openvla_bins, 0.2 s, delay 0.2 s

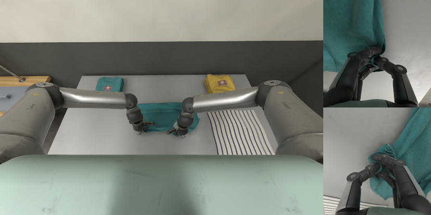R 115 166 774, -1 47 88, -47 -78 41, 0, tips 0 -2 140, 23 -2 142, 0 14 147, -23 0 142. L -135 147 788, 0 48 88, -13 87 -47, 0, tips 0 1 141, 23 0 142, 0 -15 148, -23 2 142. Base. Head 0 60. Camera 1585, 0 -49 -87

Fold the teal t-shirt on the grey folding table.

134 135 121 128 119 113 0 128 129 128 128 127 128 128 128 128 128 127 129 127 130 124 129 128 126 1 128 128 128 128 128 128 128 128 128 128 128 128 128 128 128 128 128
